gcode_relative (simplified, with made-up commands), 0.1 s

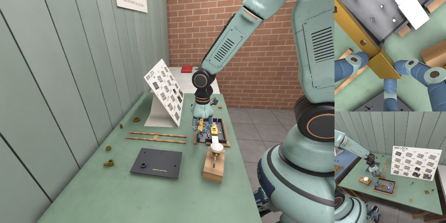R 317 -120 98, 0 -3 -100, -31 95 -3, 27, tips 0 -39 146, 12 7 146, -10 6 146. Base. Camera 336 460 524, 20 -85 -49, -98 -19 -6

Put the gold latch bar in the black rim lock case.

G91 G1 X-4.7 Y-4.3 Z-11.2 A0.0 B-0.1 C1.2 S12.2
